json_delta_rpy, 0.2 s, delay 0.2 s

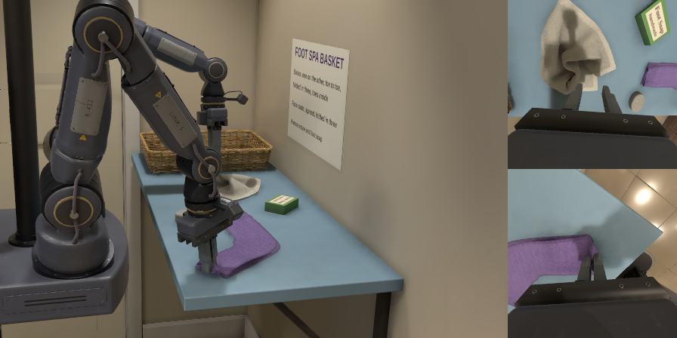R 321 -227 16, 13 9 -99, -80 -58 -16, 4. L 448 289 123, 1 -16 -99, 5 -99 16, 37. Base. Camera 58 -1382 538, 28 92 -26, 96 -28 4

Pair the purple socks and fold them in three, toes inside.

{"right": {"position": {"x": 21.0, "y": 15.8, "z": 21.7}, "rotation": {"roll": -6.5, "pitch": 4.8, "yaw": 2.9}, "grip": 0.00}}
